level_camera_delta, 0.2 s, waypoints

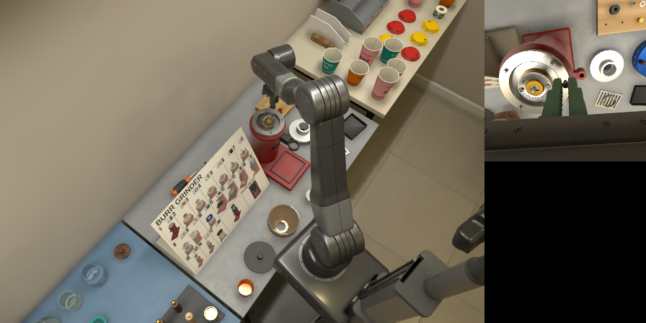R 156 1142 873, 0 100 1, 65 0 76, 8. Base. Camera 1450, 3 88 47, 100 -3 0

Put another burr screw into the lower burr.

R477494449500495500497 B500500500
